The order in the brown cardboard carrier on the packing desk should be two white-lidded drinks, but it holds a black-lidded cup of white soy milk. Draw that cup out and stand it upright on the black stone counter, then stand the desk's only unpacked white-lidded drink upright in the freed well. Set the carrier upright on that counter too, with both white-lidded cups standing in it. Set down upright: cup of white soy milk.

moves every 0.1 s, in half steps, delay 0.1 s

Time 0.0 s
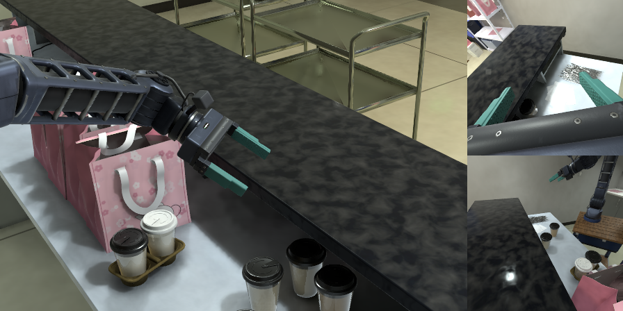C528 R505647509580552471463506407110e401574422

hold
R490510508499498503500
R474526523498494505500
R454546543496488512500
R437562560494482517500
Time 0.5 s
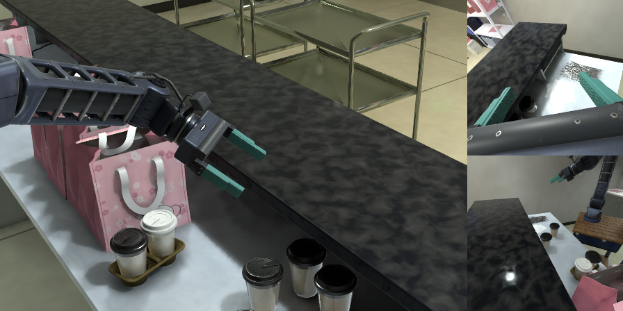C528 R503650511580554473465505407110e401575423

R424574571492474524500
R418580576491468527500
R418580576492466529500
R418580576492464529500
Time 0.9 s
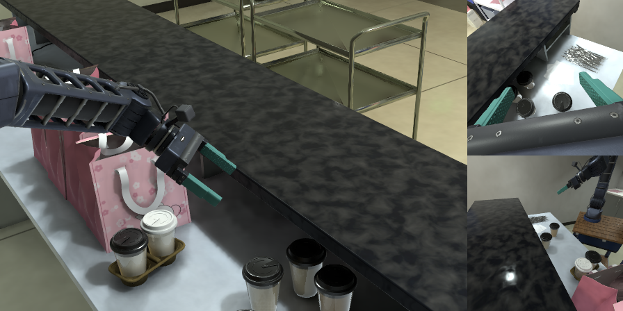C528 R489663524575564482480496402110e402575427

R418580576492462529500
R418580576493460528500
R416580577493460526500
R416578577495458526500
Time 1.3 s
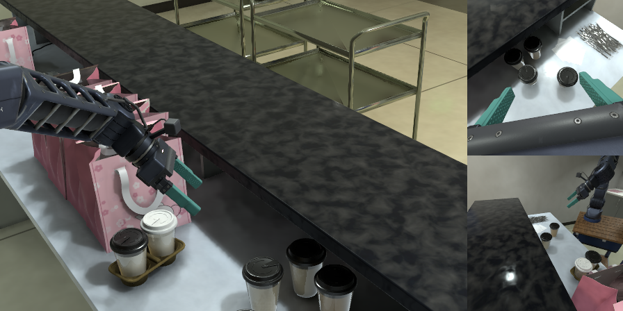C528 R475677538566575495505489401110e403577433

R416578577496458523500
R416578577498458522500
R416578577500458522500e509514546
R416578577499456520500
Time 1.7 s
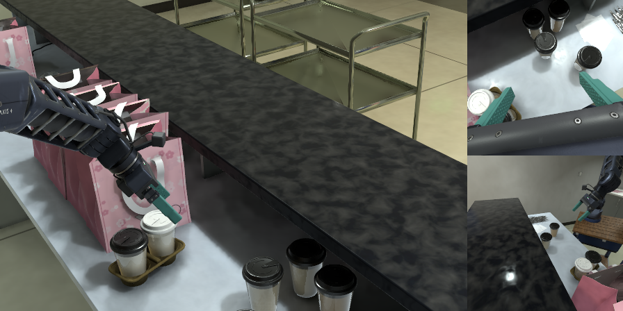C528 R459692552554584508532489406110e406579440

R416576577501454519500
R416576577503454518500
R416576577504458516500
R416576577505464513500
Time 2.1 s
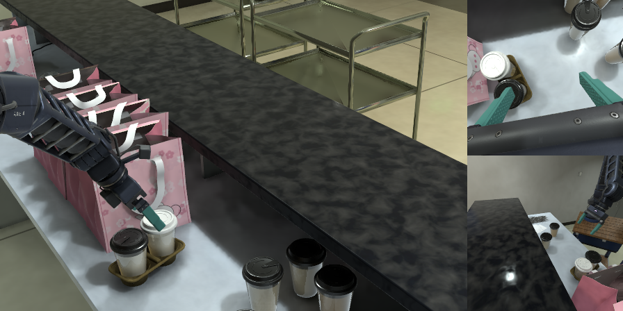C528 R444706566540589522558494419110e408582449

R419574573504472509500
R420572571503478507500
R430564563
R444552551
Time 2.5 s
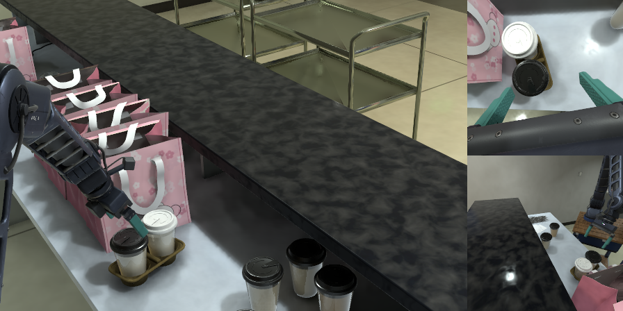C528 R429719579530591529571499430110e412588461

R465532532
R484516515
hold
R500500500
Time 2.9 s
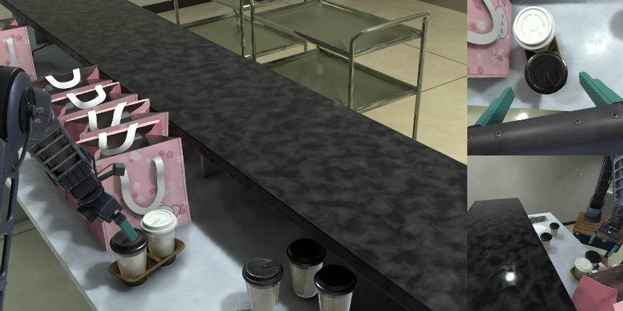C528 R423725585529591530572500430110e411592470

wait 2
R503510503
R509528507
R516548513e500520534
R520558518
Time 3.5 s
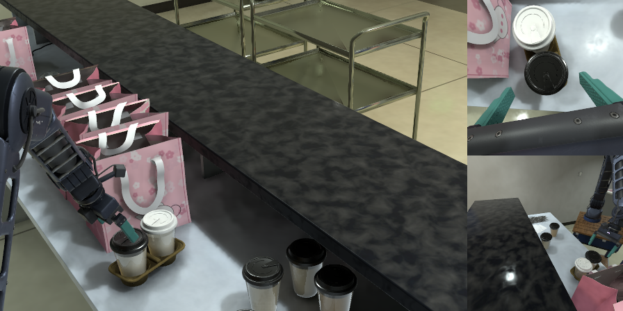C528 R424727585529591530572500430110e411593471

R519562521
R520562520
R518558519
R516550515
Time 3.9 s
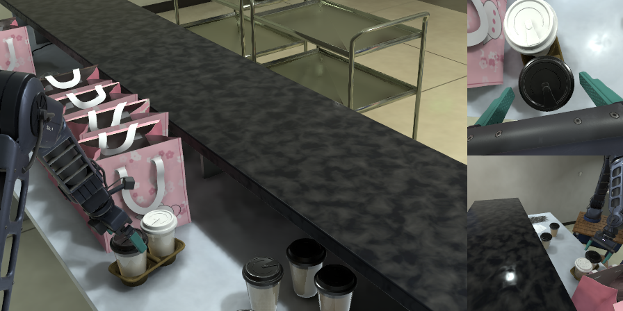C528 R427738588529591530572500430110e412599480

R511534513
R505518507
hold
R500500500502498499495
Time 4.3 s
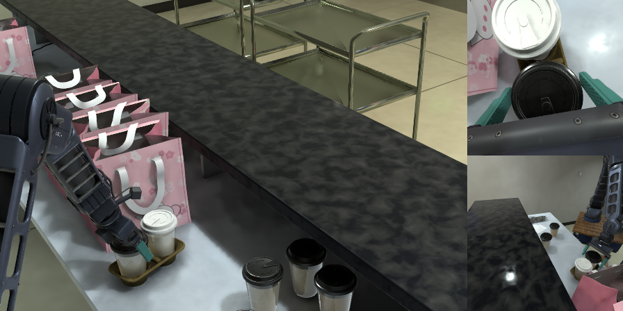C528 R430745591529591530572500430110e413603485

hold
hold
hold
R500500500500500500495
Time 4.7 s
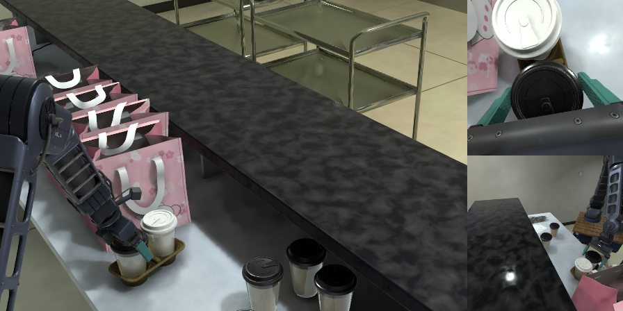C528 R430745591529591531572500431105e413603485

hold
R500500500500500500495
hold
R500498500500500500495
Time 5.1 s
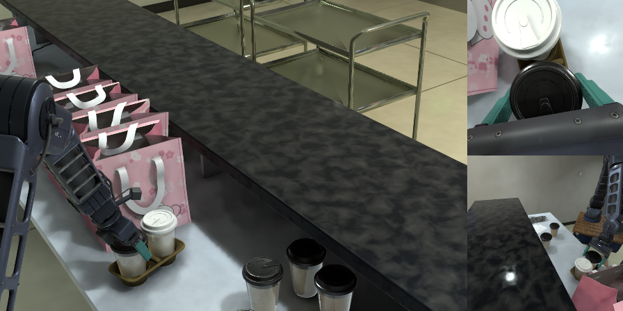C528 R430745591529591531572500431096e413603485

hold
hold
hold
hold
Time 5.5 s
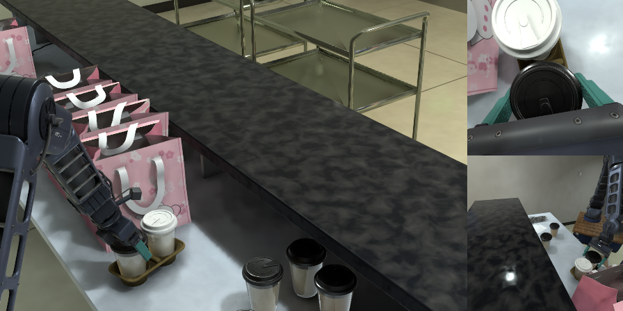C528 R430745591529591531572500431095e413603485

hold
hold
R500496500
hold
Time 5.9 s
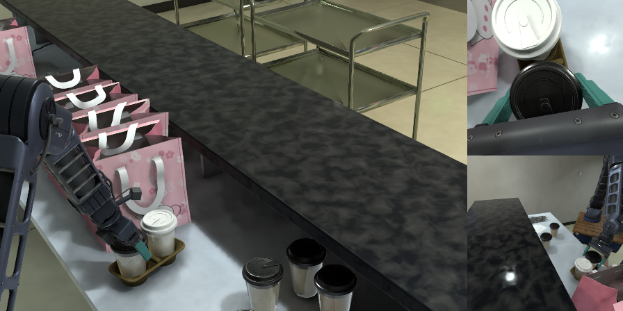C528 R430745591529591531572500431095e413603485

hold
hold
R500472500
R499442498
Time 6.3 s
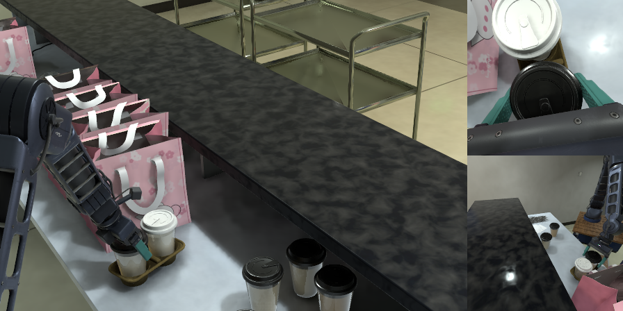C528 R430745591529591531572500431095e413603485

R499402498
R500380496
R507366491500502500500e501452425
R522368483500504500500e498452422
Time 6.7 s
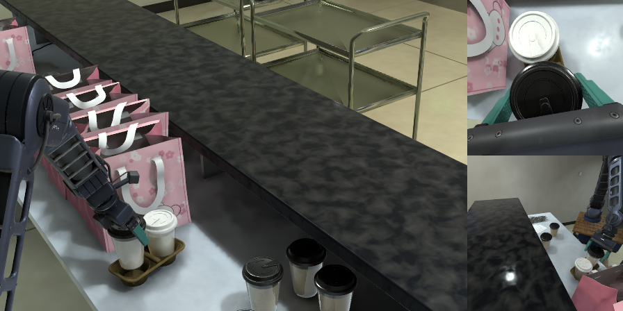C528 R430731591529590531572500431095e415597477

R539376473502504499500
R556384466502506499500
R572396458502508499500
R584406456501508497500
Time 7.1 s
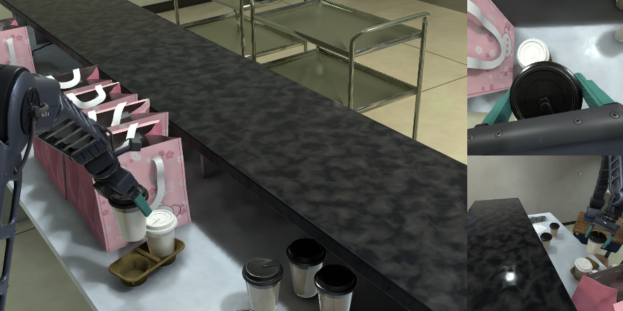C528 R436708586530590531571500429095e415589462

R596414460501508497500
R605420467501508497500
R613428481502510499500
R617438492500508500500
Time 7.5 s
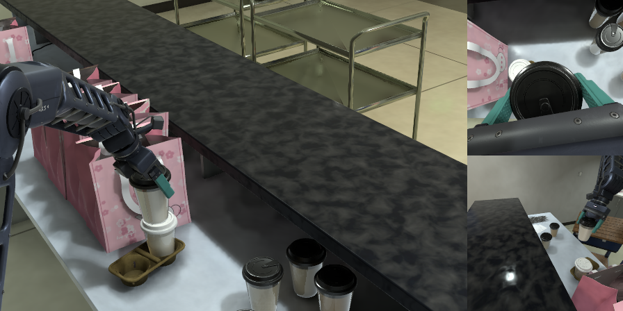C528 R452692579533590530567500426095e416584450

R622450507500508500500e534510506
R625462519500508500500
R627472531
R626482540500506500500
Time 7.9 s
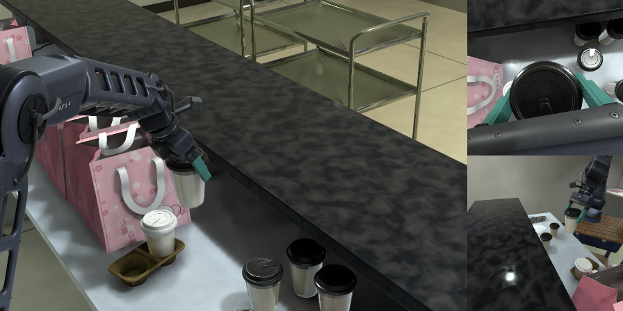C528 R474683579534590528563500422095e422585450

R626490546
R622494550500506500500
R623494550
R622494552500506500500
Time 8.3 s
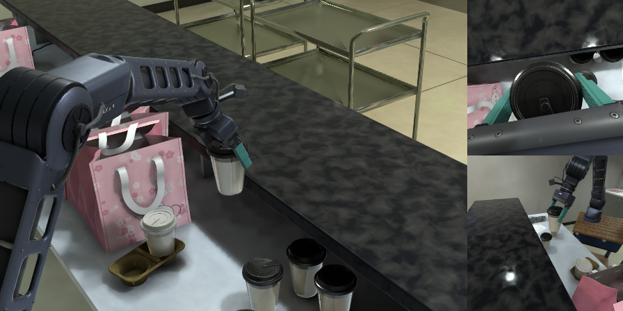C528 R497681587535590527560500420095e435593458

R624494551
R622494552500506500500e565572565
R622494550500504500500e563580566
R615494549500504500500
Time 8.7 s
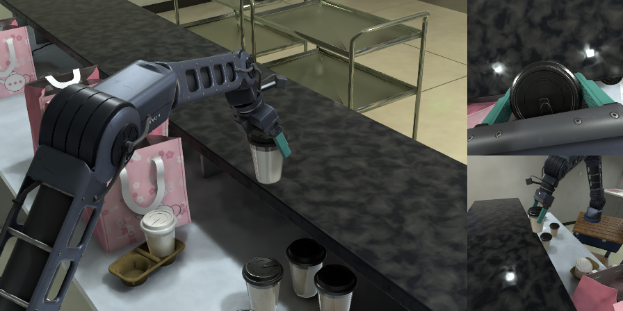C528 R519680596535590525558500418095e448604469

R598496540500504500500
R573496530
R541496519500502500500
hold
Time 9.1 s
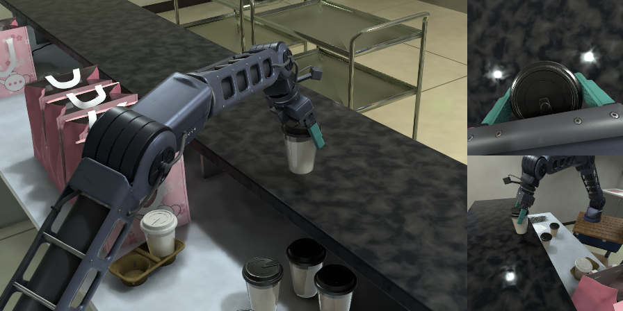C528 R538679603535591524556500417095e458619479

hold
hold
hold
hold
